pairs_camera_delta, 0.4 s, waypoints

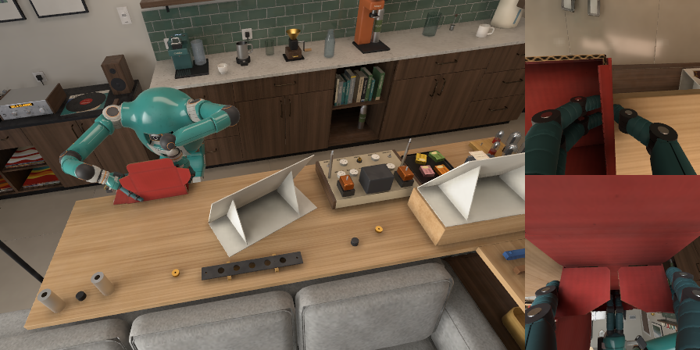R -563 60 1388, 79 31 53, -22 -66 72, 126, tips 0 -72 147, 12 73 147, -12 76 146. L -351 28 1413, 17 70 69, 98 -18 -6, 5, tips 0 4 144, 12 -19 145, -12 -17 145. Base. Camera 1854, -7 -73 -68

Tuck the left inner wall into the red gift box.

R: position x=+1 y=+0 z=+1 rotation rx=+0.1 ry=-0.2 rz=-0.1 grip=-1 thumb thumb_x=+0 thumb_y=+1 thumb_z=+0 middle middle_x=+0 middle_y=-5 middle_z=+1 | L: position x=-1 y=+5 z=+4 rotation rx=+0.7 ry=+2.7 rz=-2.9 grip=-5 thumb thumb_x=+0 thumb_y=-9 thumb_z=-4 index index_x=+0 index_y=+5 index_z=-1 middle middle_x=+0 middle_y=+5 middle_z=-1
